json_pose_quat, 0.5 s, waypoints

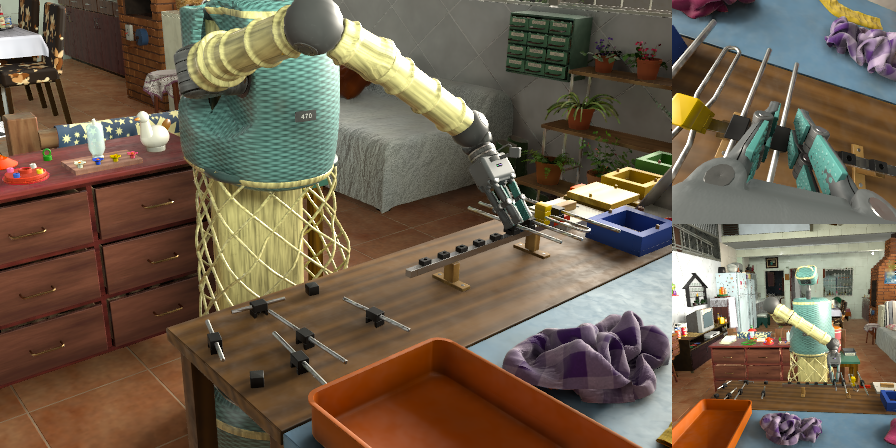R 718 257 113, 67 9 -74, 13 -99 0, 21. Base. Camera 1850 -865 706, -80 47 -37, 50 87 0
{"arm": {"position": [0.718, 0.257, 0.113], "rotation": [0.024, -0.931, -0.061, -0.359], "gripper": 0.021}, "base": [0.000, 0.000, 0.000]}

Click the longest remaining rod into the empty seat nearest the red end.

{"arm": {"position": [0.718, 0.256, 0.112], "gripper": 0.009}}
